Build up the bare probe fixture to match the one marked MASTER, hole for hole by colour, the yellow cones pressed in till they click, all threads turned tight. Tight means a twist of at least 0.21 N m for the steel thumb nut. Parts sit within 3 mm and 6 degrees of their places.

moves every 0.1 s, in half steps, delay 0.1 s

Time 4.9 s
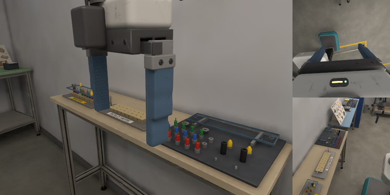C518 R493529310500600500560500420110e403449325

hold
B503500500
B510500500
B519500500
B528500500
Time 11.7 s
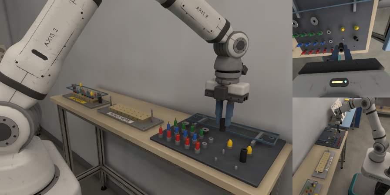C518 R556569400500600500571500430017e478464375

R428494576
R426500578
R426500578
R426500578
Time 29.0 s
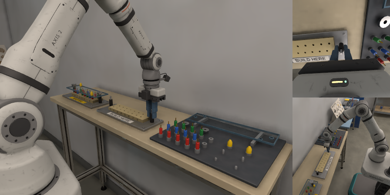C518 R505588457500600500571500430017e461466404

R501502498500500500510
R501502498500500500509
hold
hold
hold
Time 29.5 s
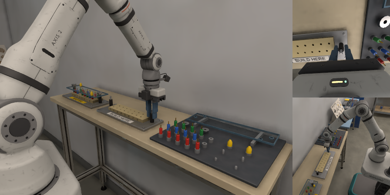C518 R505588457500600500571500430026e461466404

hold
R500484500
R500458500
R502440488
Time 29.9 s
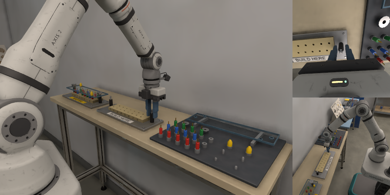C518 R505586457500600500571500430026e461465404

R507436464
R515450438
R520476414
R522496402
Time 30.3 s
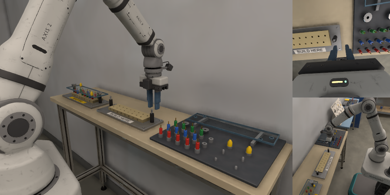C518 R507575448500600501571500430026e457459395

R523502398
R519508412
R513522437
R509528465
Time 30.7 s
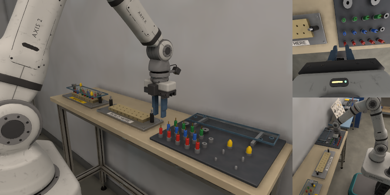C518 R511576428500600501571501430026e456455384

R504522487
R499510498
R499502502498500499500
hold
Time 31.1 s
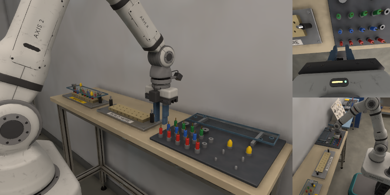C518 R512580425500600500571500430026e458456384

hold
hold
R498518499500500500492
R501538498
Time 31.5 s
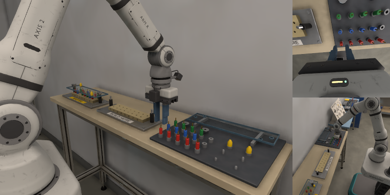C518 R512580425500600500571500430026e458456384

R500546500
R500540500
R498524499
hold
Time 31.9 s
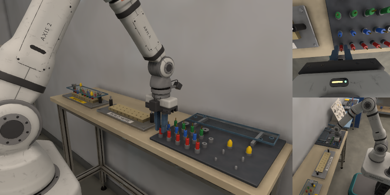C518 R512589425500600500571500430018e463459388

hold
hold
R500500500500500500482
hold
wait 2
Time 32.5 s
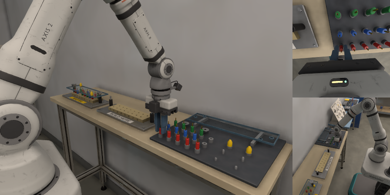C518 R512589425500600500571500430017e463460388

hold
hold
R500482500
R500454500
